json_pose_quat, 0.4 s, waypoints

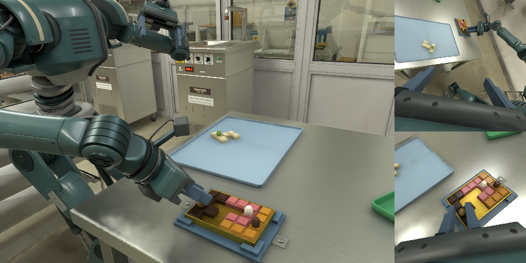R 546 -365 49, 52 48 -71, 69 -73 1, 22. L 319 74 287, 27 -68 -68, -70 -62 34, 110. Base. Camera 671 -794 366, -26 88 -39, 96 26 -5
{"right": {"position": [0.546, -0.365, 0.049], "rotation": [0.136, -0.858, -0.345, -0.356], "gripper": 0.022}, "left": {"position": [0.319, 0.074, 0.287], "rotation": [0.299, 0.860, -0.317, 0.267], "gripper": 0.110}, "base": [0.000, 0.000, 0.000]}

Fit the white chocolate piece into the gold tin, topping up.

{"right": {"position": [0.531, -0.223, 0.075], "rotation": [0.191, -0.797, -0.465, -0.334], "gripper": 0.034}}
